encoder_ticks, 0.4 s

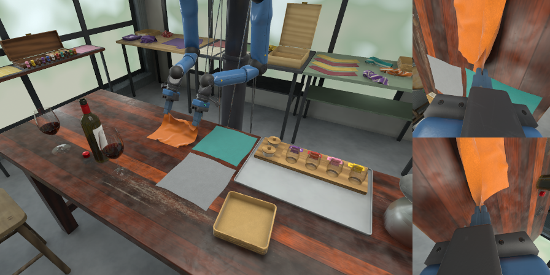R joints -24 -14 107 -12 -67 -64, 434 -108 80, 48 0 -88, 88 0 48, 2. L joints -25 -13 106 -12 -67 -63, 433 100 78, 48 0 -88, -88 0 -48, 2. Torso joints 791. Base. Camera 1207 756 724, -64 -49 -59, -60 80 -1
1779,1892,3266,1911,1282,1316,2,1764,1896,3260,1906,1284,1331,2,791,0,0,2048

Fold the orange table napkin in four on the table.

1743,1845,3259,1878,1342,1373,3,1728,1851,3250,1873,1344,1389,4,791,0,0,2048
